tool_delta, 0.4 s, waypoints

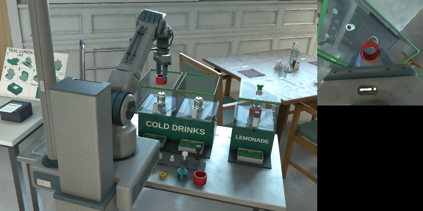R 33 585 1629, 0 100 -1, -44 0 90, 56. Base. Camera 1620, 1 42 91, 100 -3 0

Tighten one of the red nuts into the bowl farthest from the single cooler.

R488511550499500497490 B500500500
